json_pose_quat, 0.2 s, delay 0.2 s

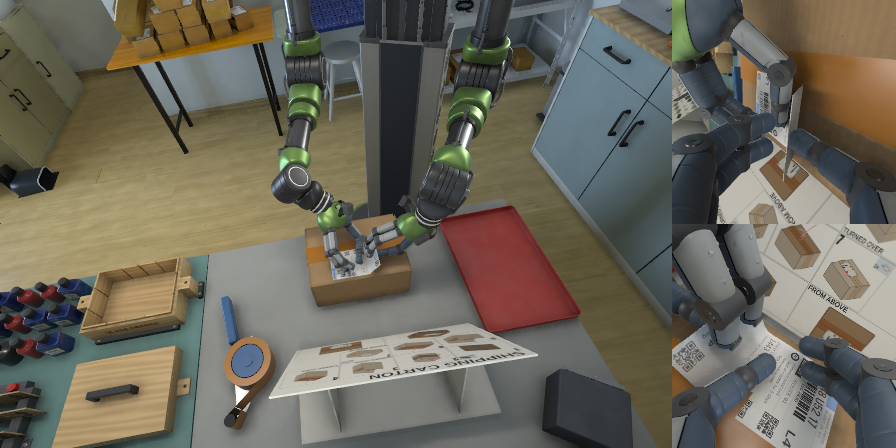R 505 46 913, 58 62 -53, 82 -45 37, 19, tips 0 -15 143, 12 20 146, -12 21 146. L 473 90 930, 39 -70 -60, -29 53 -80, 11, tips 0 12 143, 12 -15 146, -12 -16 146. Base. Camera 885 228 1611, -53 -30 -79, -36 93 -11
{"right": {"position": [0.505, 0.046, 0.913], "rotation": [0.087, -0.706, -0.519, -0.474], "gripper": 0.019, "thumb": [0.000, -0.015, 0.143], "index": [0.012, 0.020, 0.146], "middle": [-0.012, 0.021, 0.146]}, "left": {"position": [0.473, 0.090, 0.930], "rotation": [0.113, -0.225, 0.867, -0.430], "gripper": 0.011, "thumb": [0.000, 0.012, 0.143], "index": [0.012, -0.015, 0.146], "middle": [-0.012, -0.016, 0.146]}, "base": [0.000, 0.000, 0.000]}

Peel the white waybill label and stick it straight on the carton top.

{"right": {"position": [0.503, 0.047, 0.906], "rotation": [0.088, -0.707, -0.521, -0.469], "gripper": 0.046, "thumb": [0.000, -0.042, 0.149], "index": [0.012, 0.021, 0.146], "middle": [-0.012, 0.021, 0.147]}, "left": {"position": [0.474, 0.088, 0.932], "rotation": [0.112, -0.226, 0.867, -0.431], "gripper": 0.024, "thumb": [0.000, 0.026, 0.147], "index": [0.012, -0.017, 0.147], "middle": [-0.012, -0.016, 0.147]}}
